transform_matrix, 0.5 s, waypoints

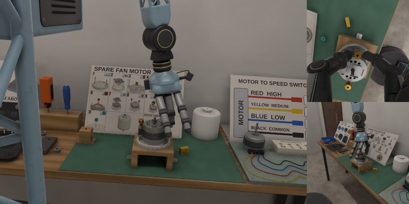R 565 -278 943, 4 -18 -98, -96 -28 1, 22, tips 0 -24 176, 30 124 157, 0 21 178, -30 125 157. Base. Camera -286 -278 1285, 95 6 -32, 9 -99 6
matrix: 0.278 -0.960 0.045 0.565 -0.942 -0.281 -0.182 -0.278 0.188 0.008 -0.982 0.943; gripper: 0.022; thumb: 0.000 -0.024 0.176; index: 0.030 0.124 0.157; middle: 0.000 0.021 0.178; ring: -0.030 0.125 0.157
base: 0.000 0.000 0.000

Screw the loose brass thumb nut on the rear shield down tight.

matrix: 0.272 -0.961 0.045 0.565 -0.944 -0.276 -0.181 -0.279 0.186 0.007 -0.982 0.944; gripper: 0.000; thumb: 0.000 -0.005 0.169; index: 0.030 0.119 0.161; middle: 0.000 -0.006 0.167; ring: -0.030 0.120 0.161
base: 0.000 0.000 -0.001
